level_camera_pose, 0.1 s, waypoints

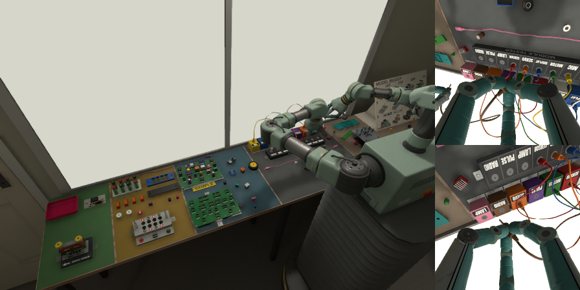R 629 912 1251, -34 89 32, -82 -44 36, 4, tips 0 -7 143, 11 4 145, -11 4 145. L 498 914 1106, 16 91 38, -56 40 -72, 4, tips 0 7 143, 11 -4 145, -11 -4 145. Base. Camera 1099, -1 67 74, 100 2 0
R657728563466589532418456536004t500500500i500500500m500500500 L625728526516591538444540428004t500500500i500500500m500500500 B500500500

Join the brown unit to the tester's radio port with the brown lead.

R655733575451577542437436544000t500502499i481497490m520497489 L637730540527579555461561431000t500499500i481503490m520503489 B500501500
